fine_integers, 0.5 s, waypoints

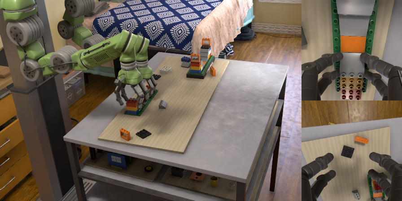R 549 -187 181, 0 0 -100, -100 7 0, 66, tips 19 -41 147, 18 41 147, -18 40 146, -18 -41 146. L 435 129 41, 0 0 -100, -99 -10 0, 31, tips 19 23 145, 18 -24 145, -18 -28 146, -18 29 146. Base. Camera 1242 -1356 923, -41 78 -48, 90 43 -7
54923,-18741,18059,-21413,22945,-1,6568,1895,-4095,14659,1842,4073,14664,-1842,4033,14650,-1842,-4054,14636,43460,12944,4143,23305,-21056,-32,3051,1896,2272,14494,1842,-2379,14532,-1842,-2760,14583,-1842,2894,14577,0,0,0

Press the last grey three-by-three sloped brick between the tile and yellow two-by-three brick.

54941,-18719,18060,-21422,22954,-14,6583,1894,-4086,14662,1842,4038,14662,-1842,4075,14619,-1842,-3993,14709,43222,12958,3160,23278,-21038,-136,1567,1878,-610,13037,1842,1917,11936,-1842,1928,11958,-1842,-1909,12072,17,21,-1
